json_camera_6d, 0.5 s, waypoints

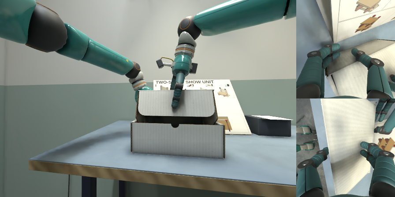R 84 13 386, -20 98 5, 15 -2 99, 77, tips 0 -49 146, 12 44 147, -12 45 146. L 33 89 514, 43 90 1, 84 -40 -37, 28, tips 0 23 146, 12 -22 147, -12 -22 147. Base. Camera 153, 0 -100 1
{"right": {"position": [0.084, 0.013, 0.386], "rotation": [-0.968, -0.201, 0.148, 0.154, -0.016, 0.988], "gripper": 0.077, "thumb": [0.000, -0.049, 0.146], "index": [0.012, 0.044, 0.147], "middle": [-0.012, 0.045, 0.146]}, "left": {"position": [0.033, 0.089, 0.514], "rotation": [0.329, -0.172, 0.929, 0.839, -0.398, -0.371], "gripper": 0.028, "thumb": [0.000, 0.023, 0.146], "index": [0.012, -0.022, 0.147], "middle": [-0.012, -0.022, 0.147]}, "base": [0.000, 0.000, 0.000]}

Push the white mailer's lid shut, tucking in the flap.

{"right": {"position": [0.083, 0.029, 0.381], "rotation": [-0.975, -0.176, 0.134, 0.159, -0.140, 0.977], "gripper": 0.058, "thumb": [0.000, -0.042, 0.146], "index": [0.012, 0.039, 0.147], "middle": [-0.012, 0.041, 0.146]}, "left": {"position": [0.033, 0.089, 0.515], "rotation": [0.329, -0.178, 0.927, 0.840, -0.394, -0.374], "gripper": 0.028, "thumb": [0.000, 0.024, 0.145], "index": [0.012, -0.022, 0.147], "middle": [-0.012, -0.021, 0.147]}, "base": [0.000, 0.000, 0.000]}
